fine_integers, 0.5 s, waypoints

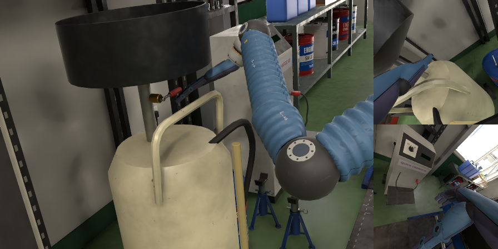R 814 -43 987, 0 0 -100, 100 0 0, 116, tips 15 -27 139, 23 111 142, 6 111 142, -11 111 137. L 531 755 834, -1 9 -100, -46 -88 -8, 32, tips 62 -120 84, 27 -161 111, 4 -172 117, -18 -163 112. Camera -552 1059 1223, 92 -17 -36, -22 -97 -12
81444,-4270,98704,22199,22181,6,11620,1503,-2702,13872,2304,11069,14224,606,11095,14215,-1055,11149,13747,53089,75531,83388,-29669,7243,528,3156,6171,-12005,8386,2712,-16099,11111,422,-17225,11715,-1821,-16295,11239

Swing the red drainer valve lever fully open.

81442,-4313,98739,22204,22182,22,11620,1502,-2701,13872,2305,11069,14224,607,11094,14215,-1056,11148,13747,53004,77760,83879,-26996,7005,288,3163,6155,-12013,8384,2715,-16108,11100,424,-17235,11704,-1812,-16070,11414
